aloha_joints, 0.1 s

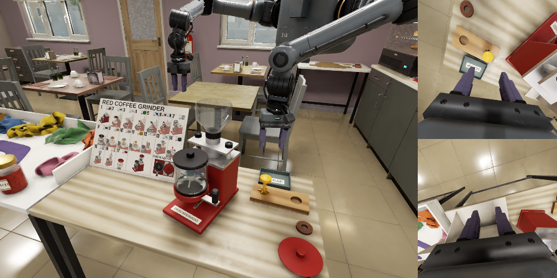R joints 101 32 -114 84 -72 11 102, 560 -227 1064, 1 1 -100, -63 77 0, 36. L joints 98 46 -125 109 -61 -3 27, 430 268 972, -1 0 -100, 84 -54 -1, 56. Torso joints 539. Base. Camera 945 743 1344, -43 -77 -47, -87 49 1
[1.708, 0.808, -2.175, 1.898, -1.065, -0.058, 0.476, 0.59, 1.761, 0.559, -1.995, 1.461, -1.254, 0.188, 1.785, 0.38, 0.539, 0.000, 0.000, 0.000]

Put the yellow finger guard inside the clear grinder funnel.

[1.584, 0.777, -2.168, 1.808, -0.997, -0.115, 0.449, 0.59, 1.760, 0.560, -1.995, 1.461, -1.253, 0.188, 1.785, 0.38, 0.539, 0.000, 0.000, 0.000]
